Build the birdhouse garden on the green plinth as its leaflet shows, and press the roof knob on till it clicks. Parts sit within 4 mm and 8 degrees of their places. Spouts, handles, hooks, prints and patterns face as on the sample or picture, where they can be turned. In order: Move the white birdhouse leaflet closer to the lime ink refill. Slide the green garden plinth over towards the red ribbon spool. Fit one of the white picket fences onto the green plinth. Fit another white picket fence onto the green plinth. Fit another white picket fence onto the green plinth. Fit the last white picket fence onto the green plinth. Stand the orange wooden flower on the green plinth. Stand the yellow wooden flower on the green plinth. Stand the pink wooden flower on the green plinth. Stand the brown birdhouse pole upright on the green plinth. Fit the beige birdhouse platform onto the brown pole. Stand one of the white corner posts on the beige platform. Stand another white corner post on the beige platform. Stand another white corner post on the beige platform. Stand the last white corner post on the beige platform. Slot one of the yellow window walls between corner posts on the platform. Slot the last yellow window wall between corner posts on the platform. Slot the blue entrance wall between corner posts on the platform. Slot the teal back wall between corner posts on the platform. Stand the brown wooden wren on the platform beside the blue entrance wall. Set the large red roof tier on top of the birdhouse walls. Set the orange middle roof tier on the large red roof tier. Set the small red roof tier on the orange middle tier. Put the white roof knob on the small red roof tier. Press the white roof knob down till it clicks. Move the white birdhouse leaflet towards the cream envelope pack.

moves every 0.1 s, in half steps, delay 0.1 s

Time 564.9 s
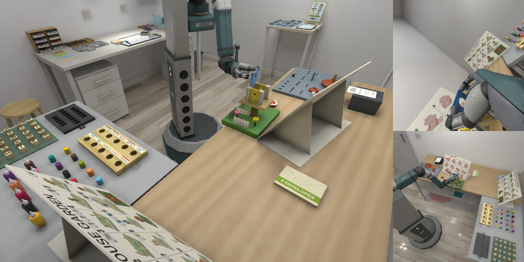C538 R559583449579490439439499421026t516519607i516575608m506545565e524514543

hold
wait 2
R500498500
R500494500
R500490500
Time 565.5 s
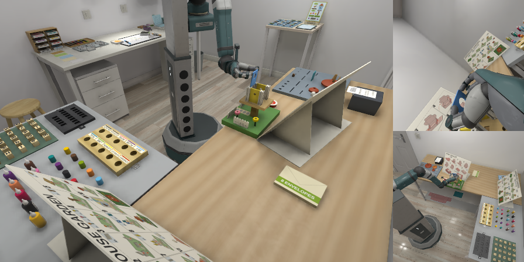C538 R559583449579490439439499421026t516519607i516575608m506545565e524513543

R500490500
hold
hold
hold
hold
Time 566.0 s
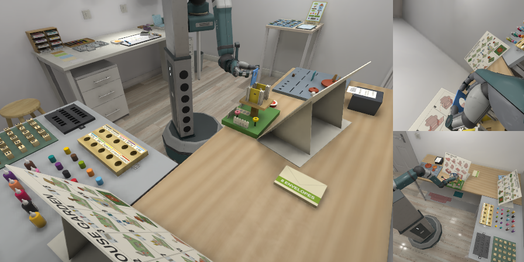C538 R559581449579490439439499421026t516519607i516575608m506545565e524512544

hold
R500502503
R501504504
R501504504
R501504501
R500504500
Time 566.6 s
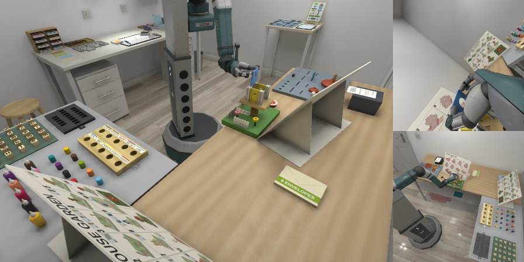C538 R559582450579490440439499421026t516519607i516575608m506545565e524513544

R500504500
R499502501
R500500503
R500500503
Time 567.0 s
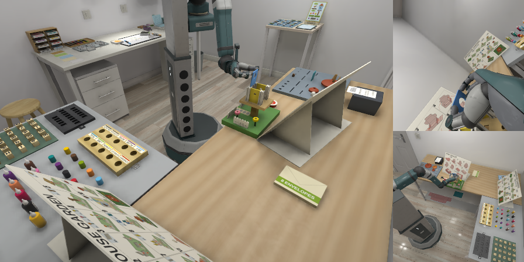C538 R559583450579490439439499421026t516519607i516575608m506545565e525513544

R501502501
R500504500
R500504500
hold
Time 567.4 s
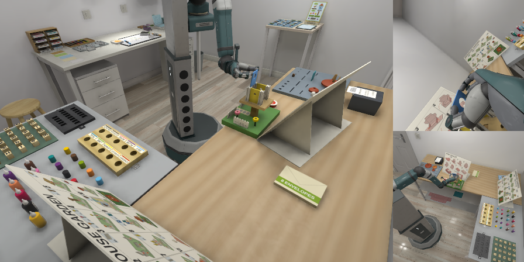C538 R559584450579490440439499421026t516519607i516575608m506545565e525514543

hold
R500500500
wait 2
R499506499503500494500
R497514497506500492500
R497524497505500493500
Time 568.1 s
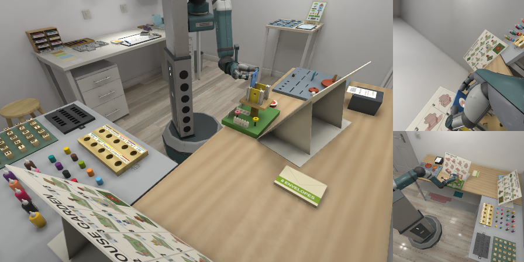C538 R559585450579488439439503421026t516519607i516575608m506545565e525515543

R499532499503500497500
R500534500
R500534500
R500526500
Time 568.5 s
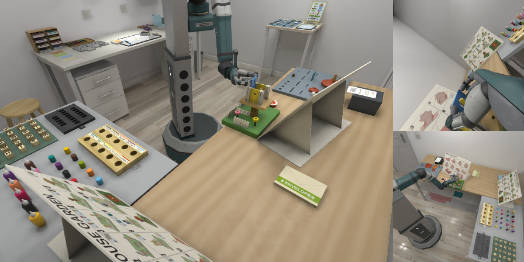C538 R559592450579488439439505421026t516519607i516575608m506545565e525521542

R500520500
hold
R499504501
hold
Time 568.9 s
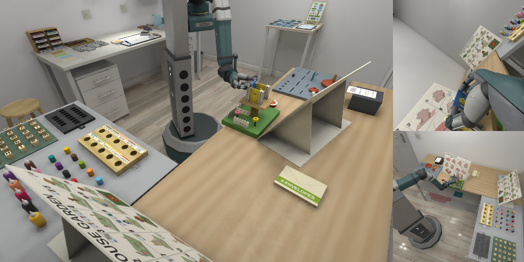C538 R558594450579488439439505421026t516519607i516575608m506545565e525523542

hold
hold
Rt499502500i500498499
Rt500499500i500499500
Rt500498500i500502500
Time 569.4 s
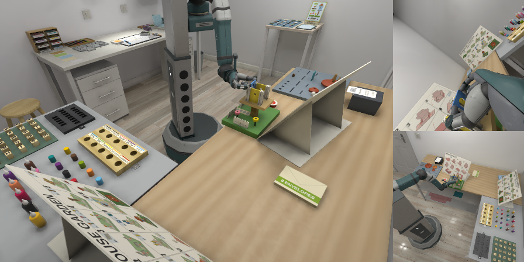C538 R558594450579488439439504421027t516518607i516575608m506545565e525523542

Rt499495502i499505501
Rt499496503i499506502
hold
Rt500499501
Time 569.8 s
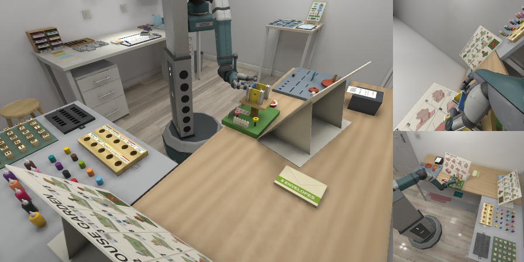C538 R558594450579488439439505421034t515514610i516580609m506545565e525523542

Ri499501501
hold
R499500501
R497500503
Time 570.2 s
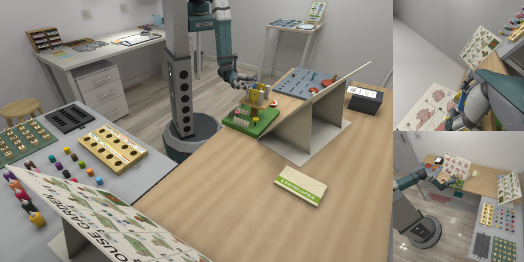C538 R558595450579488439439505421035t515513610i515581610m506545565e525523542

R497500503
R494496505
R490490509
R490488509500502500500
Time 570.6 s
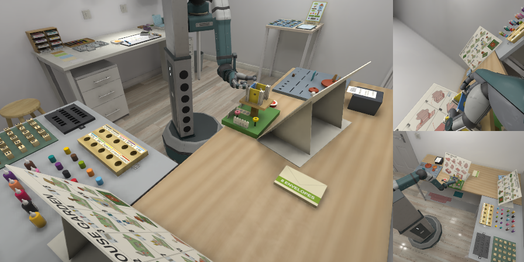C538 R557594451578488439439505421035t515513610i515581610m506545565e524522542

R494488505m500499504
R497492503m500500506
Rm500500506
Rm500499505
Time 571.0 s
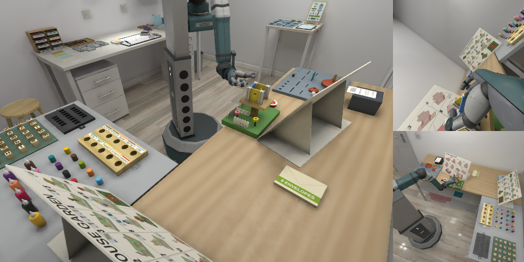C538 R556592452578488439439505421034t515513610i515581610m506545570e524520542

Rm500499504
hold
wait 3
R499500501
hold
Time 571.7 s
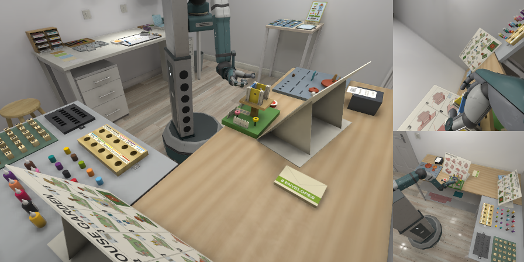C538 R556592452578488439439505421034t515513610i515581610m506544574e524520542

hold
hold
R496498498
R492496497
R493496498
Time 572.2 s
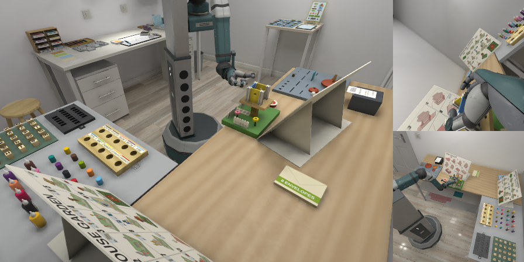C538 R555592452578488438438505421034t515513610i515581610m506544574e523519542

R497498500500500500500
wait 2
Rt500499501i500501502
Rt501496506i499506508
Rt502488512i499515513
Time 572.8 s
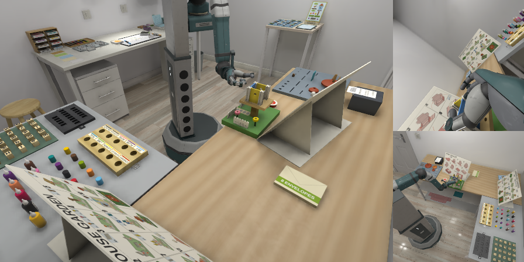C538 R555592451578488438438505422036t515512611i515583614m506544574e523519542

Rt501480513i500520511
Rt498480507i501516505
Rt501486501i502506501
Rt499494499i501503500
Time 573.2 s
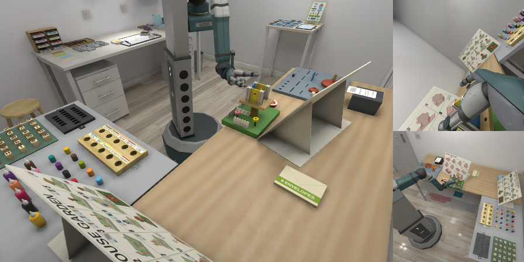C538 R555592451578488438438505422068t516490624i515604624m506544574e523519542

hold
hold
hold
R515494511501498504500t500511501i500489501
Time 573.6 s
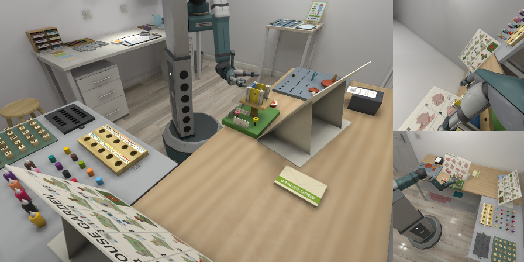C538 R555592451578488438438505422071t515488623i515604624m506544574e523519542

R532486523505494512500i500487501
R552482536506492519500t500514501i500487501
R566486548507488526500t500512500i500489500
R577488557509486530500t500512500i500489500
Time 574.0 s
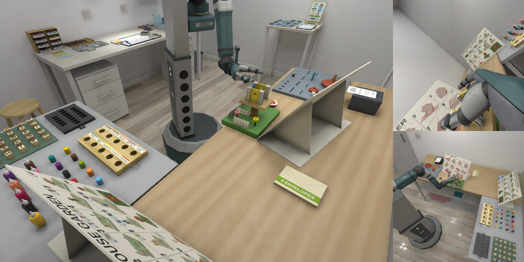C538 R564589459582501442442500418048t515503625i515589626m506544574e528510545

R584490562510482532500t500512500i500490500
R585492563507482531500t500512500i500489500
R584496562506480533500t500511500i500488500
R582498560506480533500t500509500i500487500
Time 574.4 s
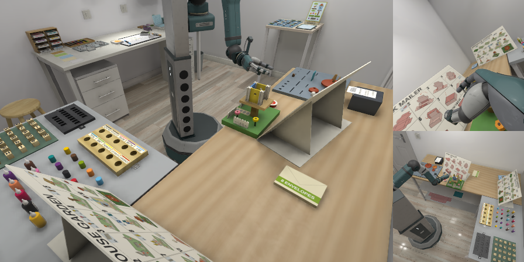C538 R581589472585524454454493411027t515517625i515574626m506544574e535499552

R582500560504478531500t500509500i500488500
R581502559504478531500t500510500i500493500
R580502557503478530500t500504500i500497499
R578504556503476530500t500503499i500494498m500500499
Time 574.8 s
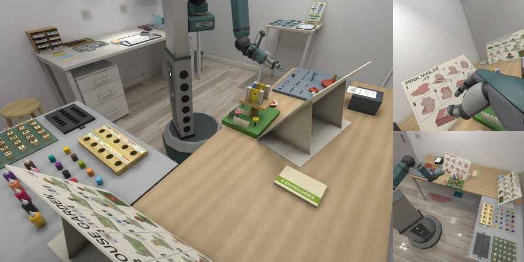C538 R598590484584544468471487405012t515527625i516564626m506544574e542492559

R575506556501476531500t500504500i500498500m500500501
R575508556500476530500t500503500i500498500m499500500
R574508554500474530500t500503500i500498500m500500498
R574512554500474530500i500501500m500500501
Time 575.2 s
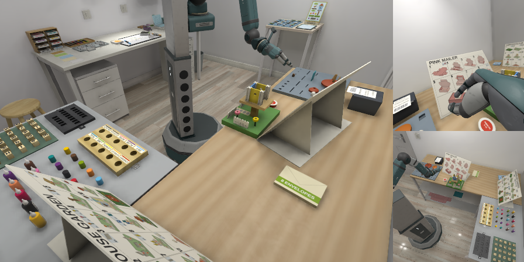C538 R613592496576562483492483402007t516530624i516560625m506544574e548489565

R573512553500474527500m500500501
R573514553499474525500
R571518554497474527500
R573520553497472527500
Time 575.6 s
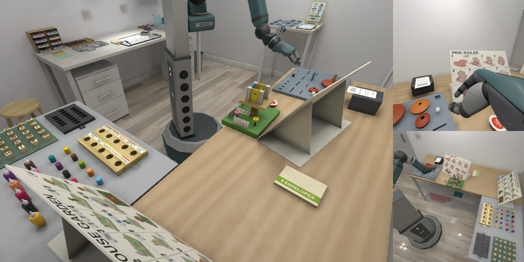C538 R627596508564577496514483403007t516531624i516562625m506544575e554488571

R571520551497472527500
R570522550496472525500
R569524551496472525500
R570526550496472525500
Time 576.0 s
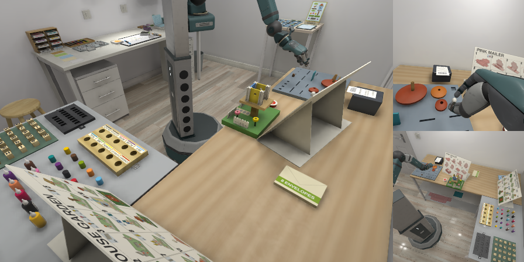C538 R641601518548587505537485408007t516531624i516562625m506544575e561492575

R570526550496472522500
R570528550496472522500
R570528550495470524500
R570528547493470522500
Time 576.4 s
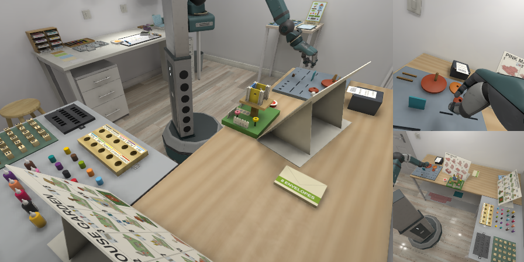C538 R655608529530595511558491419007t516531624i516562625m506544575e568499579

R569528546495470521500
R563530545496472520500
R555530542496476517500
R538528530497484511500
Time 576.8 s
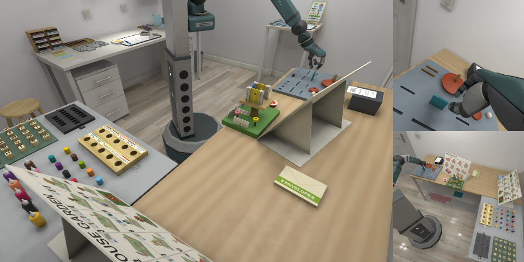C538 R668614538513598512574498433007t516531624i516562625m506544575e575512583

R522522518497490506500
R510514508
R506508503500498500500
R504502502
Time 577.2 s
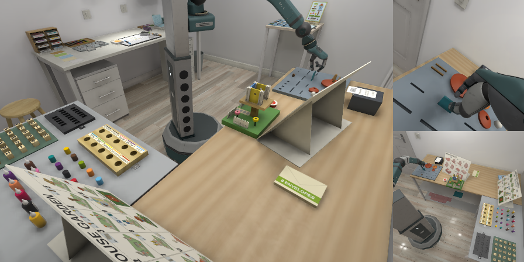C538 R671618540510599511577500436007t516531624i516562625m506544575e577517584

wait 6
R500500500
hold
hold
R500508500
R500518500
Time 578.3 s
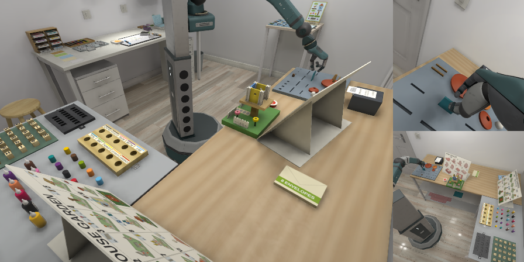C538 R671618540510599511577500436007t516531624i516562625m506544575e577518584

R500520500
R500514500
hold
hold
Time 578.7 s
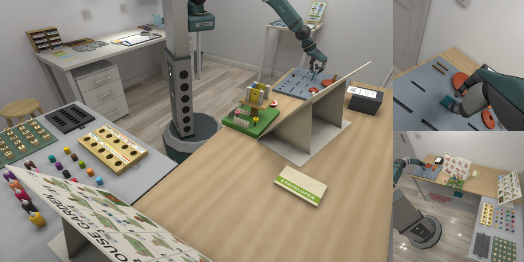C538 R671622540510599512577500436007t516531624i516562625m506544575e577520584

hold
Rt499504500i500496500
hold
Rt499504500i500495500
Rt500504500i500495500
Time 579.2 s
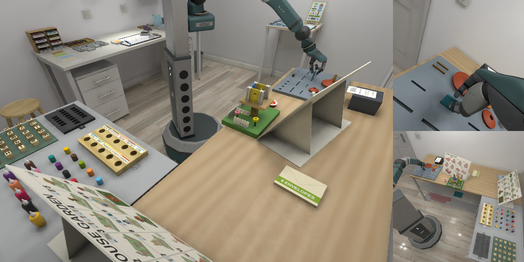C538 R671622540510599511577500436002t515534624i516559625m506544575e577520584

Rt500504500i500495500
Rt501504500i501495500
Rt500504500i500495500
Rt500501499i500498499
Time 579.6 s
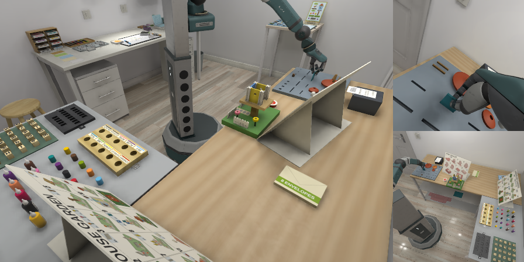C538 R671622540510599511577500436000t515537624i516554626m506544575e577520584

R500502500t501503499i501495498m500500498
Ri501497498m500500497
Ri500499499m500500497
Rm500500497
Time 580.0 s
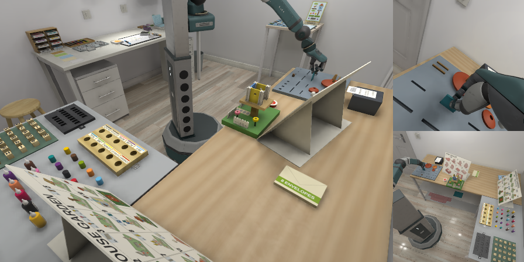C538 R671622540510599511577500436000t515536625i517551625m506544572e577520584

Rm500500497
hold
hold
R501488501
R501474501
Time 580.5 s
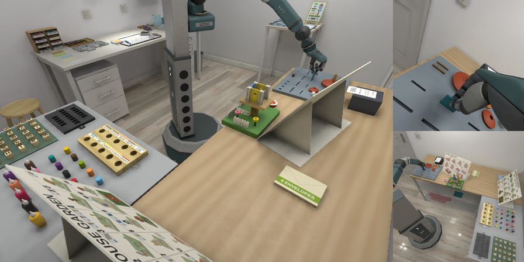C538 R671621541510599512577500436000t515535625i517551625m506544569e577520584

R500470500
R500476500
R500488500
R501492499
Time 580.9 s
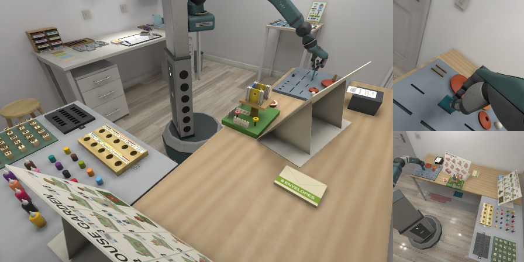C538 R671616541510599512577500436000t515535625i517550625m506544569e577516584

hold
hold
hold
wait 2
R490486492500502500500
